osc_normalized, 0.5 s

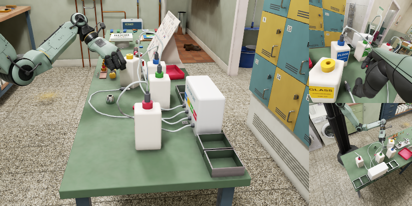R 649 171 112, 35 -4 -93, 26 -96 13, 21, tips 22 28 128, 23 84 130, 8 52 89, -13 48 80. Camera 293 -928 516, 39 81 -45, 90 -44 0

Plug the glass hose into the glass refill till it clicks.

[-0.008, 0.007, -0.349, 0.235, -0.221, -0.258, 0.63, 0.000, 0.000, 0.000, 0.000, 0.000, 0.000, 0.000, 0.000, 0.000, 0.000, 0.000, 0.000]
